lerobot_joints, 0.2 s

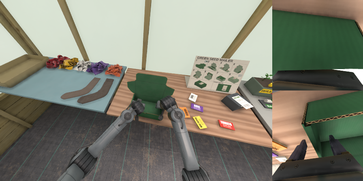R joints 30 3 -12 87 -20 -92 41, 649 -173 43, 43 -8 -90, 17 98 0, 72. L joints 39 4 -43 77 -8 -73 38, 679 12 32, 65 -1 -76, 18 97 14, 0. Torso joints 320. Base. Camera 239 5 672, 68 4 -74, 6 -100 0
{"right_j1.pos": 30.5, "right_j2.pos": 2.7, "right_j3.pos": -12.3, "right_j4.pos": 86.9, "right_j5.pos": -20.2, "right_j6.pos": -92.2, "right_j7.pos": 41.1, "right_grip.pos": 77, "left_j1.pos": 39.3, "left_j2.pos": 4.0, "left_j3.pos": -42.9, "left_j4.pos": 77.1, "left_j5.pos": -8.0, "left_j6.pos": -72.7, "left_j7.pos": 37.7, "left_grip.pos": 0, "t1.pos": 319.9, "forward.pos": 0.0, "left.pos": 0.0, "turn_left.pos": 0.0}

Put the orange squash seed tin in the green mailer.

{"right_j1.pos": 30.5, "right_j2.pos": 2.8, "right_j3.pos": -12.5, "right_j4.pos": 86.8, "right_j5.pos": -20.1, "right_j6.pos": -92.1, "right_j7.pos": 41.2, "right_grip.pos": 77, "left_j1.pos": 39.3, "left_j2.pos": 3.9, "left_j3.pos": -42.9, "left_j4.pos": 77.0, "left_j5.pos": -8.0, "left_j6.pos": -72.6, "left_j7.pos": 37.8, "left_grip.pos": 0, "t1.pos": 319.9, "forward.pos": -0.1, "left.pos": 0.0, "turn_left.pos": 0.0}
